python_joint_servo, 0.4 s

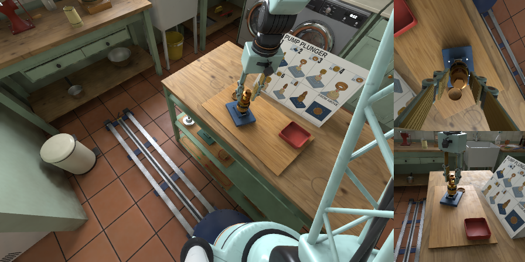R joints -21 33 122 0 26 -4, 624 224 975, 0 0 -100, -42 91 0, 52. Torso joints 166. Camera 42 235 1578, 46 19 -87, 38 -93 0
arm.servo_j([-0.360, 0.569, 2.121, 0.005, 0.448, -0.076])
arm.gripper.move(0.052)
torso.move(0.166)

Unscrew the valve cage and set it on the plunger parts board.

arm.servo_j([-0.363, 0.569, 2.121, -0.004, 0.449, 0.605])
